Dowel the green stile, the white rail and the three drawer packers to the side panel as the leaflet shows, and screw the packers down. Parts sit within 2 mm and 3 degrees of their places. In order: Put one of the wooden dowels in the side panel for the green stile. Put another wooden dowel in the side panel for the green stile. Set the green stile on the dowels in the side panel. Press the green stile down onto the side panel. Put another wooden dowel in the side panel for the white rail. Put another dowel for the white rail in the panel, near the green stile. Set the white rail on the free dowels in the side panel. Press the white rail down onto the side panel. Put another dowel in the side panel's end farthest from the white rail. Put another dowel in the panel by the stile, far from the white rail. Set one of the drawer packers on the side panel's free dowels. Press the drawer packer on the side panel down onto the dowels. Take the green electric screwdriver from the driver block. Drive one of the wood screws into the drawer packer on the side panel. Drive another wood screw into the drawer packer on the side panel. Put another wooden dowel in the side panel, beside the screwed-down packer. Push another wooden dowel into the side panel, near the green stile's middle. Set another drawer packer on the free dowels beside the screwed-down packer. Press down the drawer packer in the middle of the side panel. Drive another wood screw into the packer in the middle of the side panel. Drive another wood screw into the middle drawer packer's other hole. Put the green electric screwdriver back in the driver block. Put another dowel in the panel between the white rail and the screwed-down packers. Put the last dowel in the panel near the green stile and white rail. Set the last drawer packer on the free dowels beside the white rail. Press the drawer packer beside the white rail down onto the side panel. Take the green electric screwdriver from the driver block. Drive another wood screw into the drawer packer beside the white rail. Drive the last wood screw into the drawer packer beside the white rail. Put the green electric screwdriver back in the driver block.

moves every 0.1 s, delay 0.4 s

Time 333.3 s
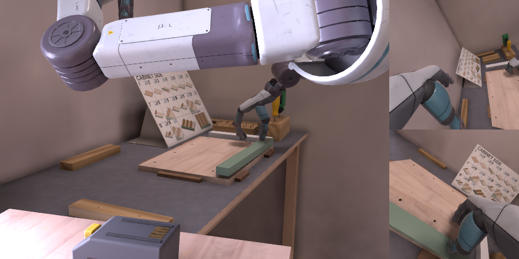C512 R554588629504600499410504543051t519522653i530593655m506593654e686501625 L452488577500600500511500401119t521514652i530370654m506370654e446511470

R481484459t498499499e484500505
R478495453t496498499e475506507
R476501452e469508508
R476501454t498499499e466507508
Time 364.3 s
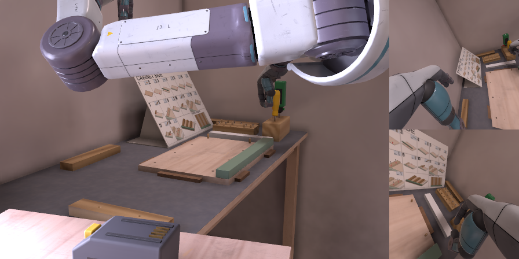C512 R570564647500600501489499599005t524540633i526577636m509554592e686496625 L451488578501600500511500401119t521514652i530370654m506370654e446511470

R542483508499497499500
R528488506500498500500
R514495503
hold
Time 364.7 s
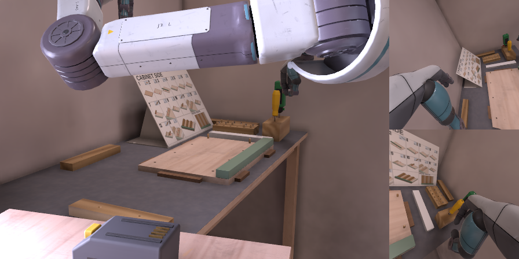C512 R593555652500600501483499598005t524540633i526577636m509554593e711492614 L451488578501600500511500401119t521514652i530370654m506370654e446510470

hold
hold
hold
L502501503500501500500
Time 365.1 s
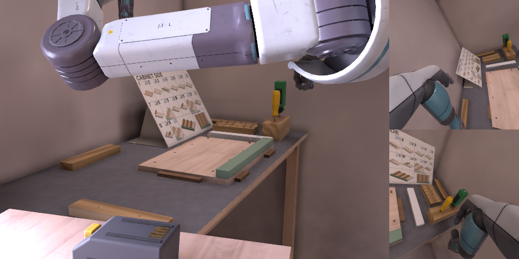C512 R604550654500600501480499598005t524540633i526577636m509554593e723492605 L452488578500600500511500401119t521514652i530370654m506370654e446511470

L506504509500502500500
L511510519500504499500e501500510
L517515530500505498500e502499515
L523520539500506497500e505500523
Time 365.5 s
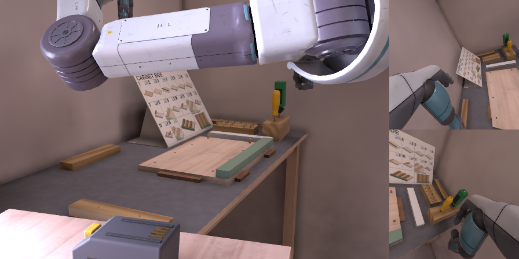C512 R603550654500600500480500598005t524540633i526577636m509554593e723492605 L451488578500600500511500401119t521514652i530370654m506370654e446511470

R500499501 L531523547500508496500e507500528
L539530553500510496500e509501533
L546535558500510496500e511501537
Re500496500 L552538561500510496500e514499540
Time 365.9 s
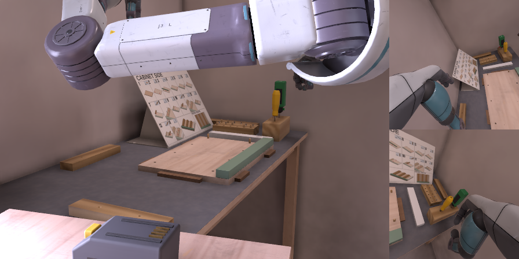C512 R603551654500600500480500598005t524540633i526577636m509554593e723493605 L457493587502600500505500400119t521514652i530370654m506370654e447511474

L558542562500511496500e517498542
L563547562501511496500e519498543
L566550560501510497500e522497544
L568552556501509498500e524496544
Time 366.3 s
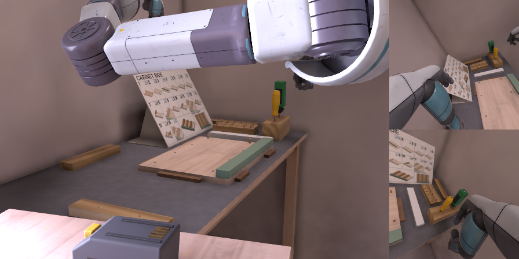C512 R603550654500600500480500598005t524540633i526577636m509554593e723493605 L474505610508600498491498400119t521514652i530370654m506370654e450511488

L567552552501509499500e526494543
L565555546501508499500e528495542
L561553542502507500500e529494539
L556551537503506501500e529493536
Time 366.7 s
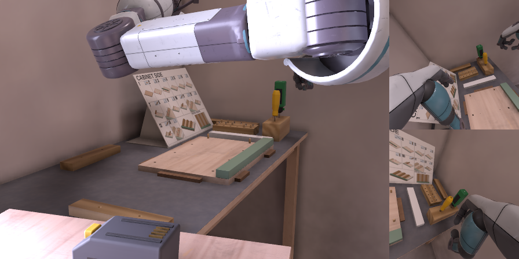C512 R603550654500600500480500598005t524540633i526577636m509554593e723492605 L500525635512599495476498403119t521514652i530370654m506370654e458509507

L550549532503506503500e529493533
L543545527503505503500e528492530
L536541523503504504500e526492526
L529536520504503504500e524493522
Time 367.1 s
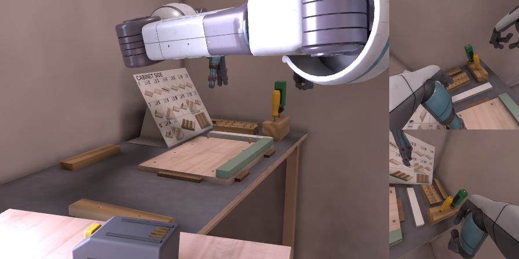C512 R603550654500600500480500598005t524540633i526577636m509554593e723492605 L526547654511599493465498406119t521514652i530370654m506370654e471506525

L524531517504503504500e522494519
L518523514503502503500e519493515
L513519510503502503500e515495512
L509514508e511496508
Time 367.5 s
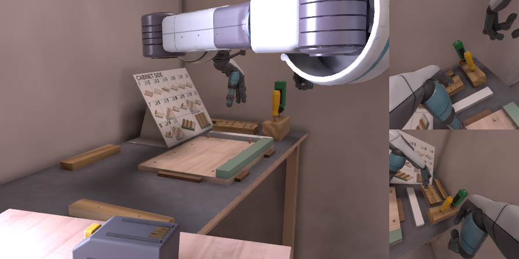C512 R603551654500600500480500598005t524540633i526577636m509554593e723492605 L542565665506600495459498409119t521514652i530370654m506370654e483502539

L506509505502501502500e507498505
Le503499503
hold
hold
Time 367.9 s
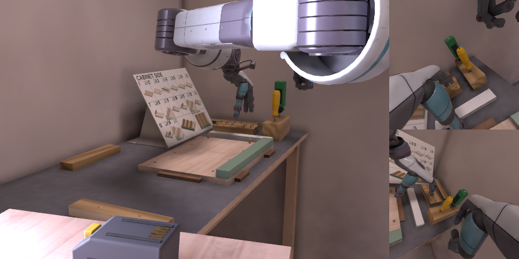C512 R603550654500600500480500598005t524540633i526577636m509554593e723492605 L549574671501600499456499410119t521514652i530370654m506370654e491500546

hold
L499502500
L498510500t500497501i500503501m500504500
L497518500t500493501i500507501m500507500
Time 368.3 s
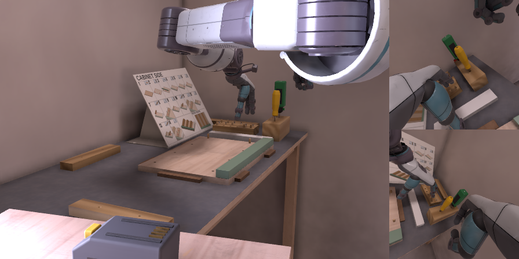C512 R603550654500600500480500598005t524540633i526577636m509554593e723492605 L550576672500600500455500411119t521514652i530370654m506370654e493499547

L496524499500499499500t500490501i500510501m500510500
L495524499t500490500i500510500m500511500
L495520499500499500500t500490500i500509500m500511500e501509500
L498514499t500490500i500510500m500511500e502504501
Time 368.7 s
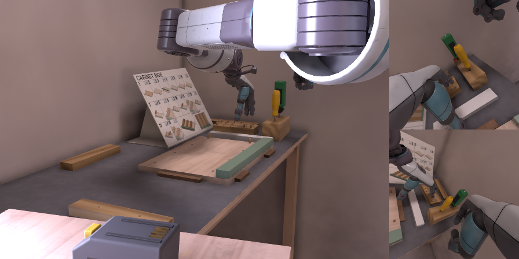C512 R603550654500600500480500598005t524540633i526577636m509554593e723492605 L550578672500600500455500411119t521512652i530372654m506372654e493500547

L500506500t500489500i500510500m500510500
L500503500t500489500i500510500m500510500
Lt500489500i500510500m500511500
Lt500490500i500511500m500511500
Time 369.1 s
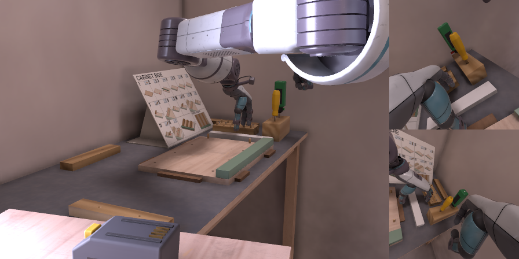C512 R603550654500600500480500598005t524540633i526577636m509554593e723492605 L548587671500600500456500410092t522498653i530386655m506386654e493506547

Lt500501500i500500499m499500500
Lt500496500i500503500m500501500
Lt501484498i500510499m500505499
L499501500t500499500i500502500m500503500
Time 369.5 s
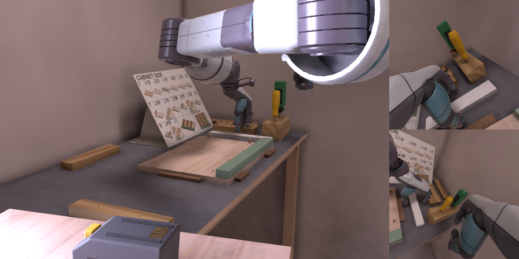C512 R603550654500600500480500598005t524540633i526577636m509554593e723492605 L548588671500600500456500410065t522485653i530399655m506400654e494507547

L497504501t499501500i500501500m500504500
L496506501t499501500i500501500m500500501
Lt501486498i500510499m500504499
L499503500500499501500t500499500i500501500m500501500
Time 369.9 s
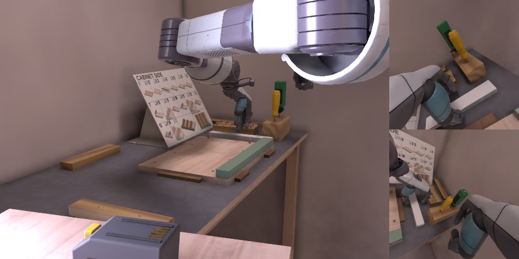C512 R603550654500600500480500598005t524540633i526577636m509554593e723492605 L548588671500600500456500410048t522474653i530408654m506405654e494506547

L500505500
L501510500500500500500
L501515500i500498500
L500516500
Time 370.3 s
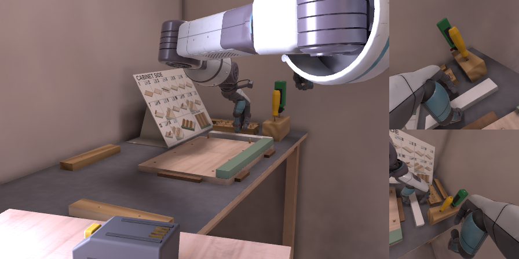C512 R603551654500600500480500598005t524540633i526577636m509554593e723492605 L547590672500600500456500410041t522471652i530412654m506407654e494508547

L500514500
L500510500
L500506500
hold
